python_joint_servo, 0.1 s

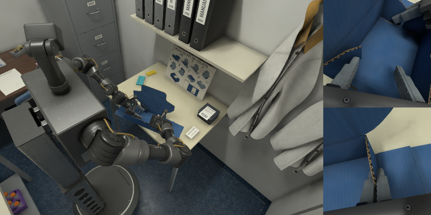R joints 49 22 -89 90 -22 -51 91, 552 -50 25, 56 25 -79, 41 -91 0, 2. L joints 50 39 -104 105 3 -31 -117, 472 96 41, 49 -56 -67, -75 -66 0, 66. Torso joints 853. Base. Camera -15 -596 1138, 45 45 -77, 75 -65 5
right.servo_j([0.853, 0.386, -1.554, 1.575, -0.381, -0.893, 1.581])
right.gripper.move(0.002)
left.servo_j([0.865, 0.686, -1.812, 1.836, 0.044, -0.538, -2.045])
left.gripper.move(0.066)
torso.move(0.853)
base.move(0.000, 0.000, 0.000)

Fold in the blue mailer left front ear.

right.servo_j([0.852, 0.384, -1.560, 1.567, -0.375, -0.889, 1.574])
right.gripper.move(0.000)
left.servo_j([0.896, 0.675, -1.827, 1.810, 0.031, -0.516, -2.015])
